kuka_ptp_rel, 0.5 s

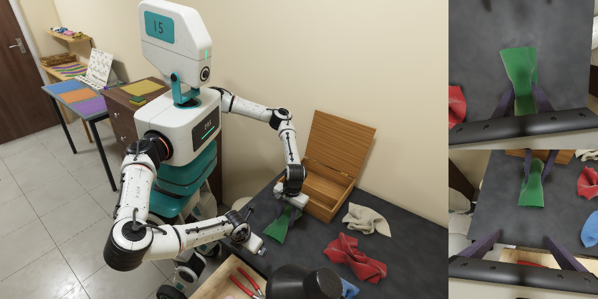R joints 95 59 -121 120 85 -42 -14, 401 -163 56, 13 39 -91, 95 -30 0, 128. L joints 78 15 -97 81 80 -79 -38, 479 40 26, 0 0 -100, -96 27 0, 44. Torso joints 367. Base. Camera 543 -703 883, -35 74 -58, 91 42 0

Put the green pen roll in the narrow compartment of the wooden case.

L: PTP_REL {A1 1.42, A2 0.54, A3 1.12, A4 1.45, A5 0.98, A6 -1.78, A7 0.50}
L: GRIP(42.3)
